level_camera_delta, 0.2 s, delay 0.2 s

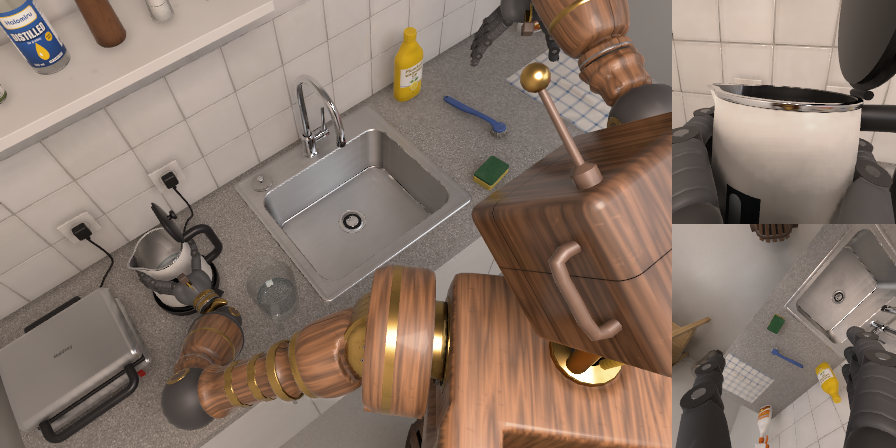R 293 673 790, 0 100 0, -99 0 15, 126, tips 0 -75 145, 23 74 147, 0 74 147, -23 74 147. L -515 1060 574, -71 -12 70, 70 0 71, 122, tips 0 72 145, 23 -64 147, 0 -67 147, -23 -73 146. Camera 2133, -7 85 52, 100 8 0

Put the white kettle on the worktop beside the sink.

R500500499 L500496500500500500485t500470507i500525502m500525503r500519506
